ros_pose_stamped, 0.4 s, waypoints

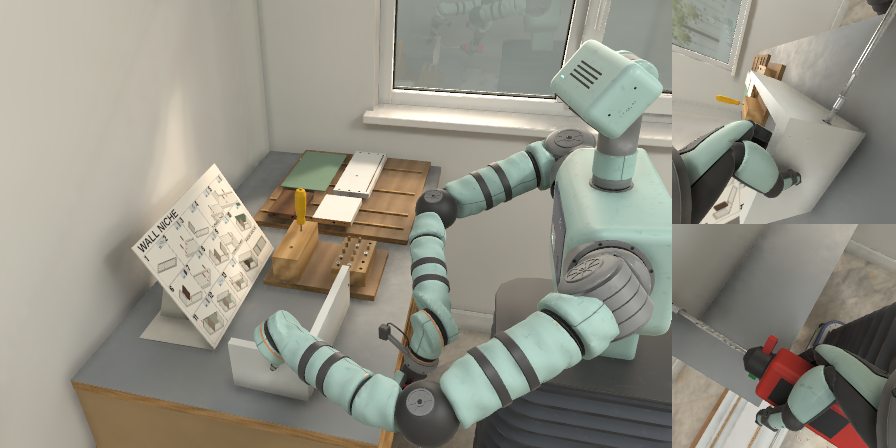R 364 214 39, 36 70 -62, -5 -64 -76, 20, tips 14 6 104, 18 42 100, 4 35 91. L 599 181 86, 39 -1 -92, 3 100 0, 11, tips 11 -25 104, 19 -48 105, 5 -49 106. Base. Camera 268 936 912, 22 -82 -52, -97 -25 -2
right_pose: {position: {x: 0.3644, y: 0.2138, z: 0.0386}, orientation: {x: -0.893, y: 0.100, z: -0.154, w: 0.410}}
right_gripper: {position: 0.0199}
right_thumb: {thumb_x: 0.0143, thumb_y: 0.0062, thumb_z: 0.1041}
right_index: {index_x: 0.0182, index_y: 0.0421, index_z: 0.0997}
right_middle: {middle_x: 0.0041, middle_y: 0.0353, middle_z: 0.0915}
left_pose: {position: {x: 0.5985, y: 0.1805, z: 0.0857}, orientation: {x: 0.016, y: 0.980, z: -0.004, w: 0.198}}
left_gripper: {position: 0.0113}
left_thumb: {thumb_x: 0.0115, thumb_y: -0.0247, thumb_z: 0.1037}
left_index: {index_x: 0.0192, index_y: -0.0484, index_z: 0.1047}
left_middle: {middle_x: 0.0046, middle_y: -0.0486, middle_z: 0.1059}
base: {forward: 0.0000, left: 0.0000, turn_left: 0.000}

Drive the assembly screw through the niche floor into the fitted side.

right_pose: {position: {x: 0.3664, y: 0.2140, z: 0.0370}, orientation: {x: -0.894, y: 0.101, z: -0.153, w: 0.409}}
right_gripper: {position: 0.0049}
right_thumb: {thumb_x: 0.0145, thumb_y: 0.0119, thumb_z: 0.1047}
right_index: {index_x: 0.0161, index_y: 0.0270, index_z: 0.0893}
right_middle: {middle_x: 0.0032, middle_y: 0.0226, middle_z: 0.0756}
left_pose: {position: {x: 0.5988, y: 0.1808, z: 0.0841}, orientation: {x: 0.016, y: 0.980, z: -0.001, w: 0.199}}
left_gripper: {position: 0.0000}
left_thumb: {thumb_x: 0.0178, thumb_y: -0.0646, thumb_z: 0.0798}
left_index: {index_x: 0.0157, index_y: -0.0278, index_z: 0.0943}
left_middle: {middle_x: 0.0041, middle_y: -0.0277, middle_z: 0.0929}
